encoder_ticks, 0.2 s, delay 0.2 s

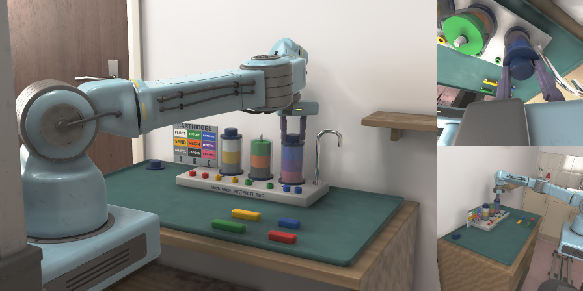R joints 33 86 92 57 130 -114 -157, 733 -94 158, 2 0 -100, 62 -78 1, 37. Torso joints 542. Base. Camera -558 -664 445, 84 50 -22, 51 -86 0
2427,3023,3096,2696,3526,750,262,37,542,0,0,2048

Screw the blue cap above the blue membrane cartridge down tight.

2406,2991,3022,2659,3564,803,524,30,542,0,0,2048
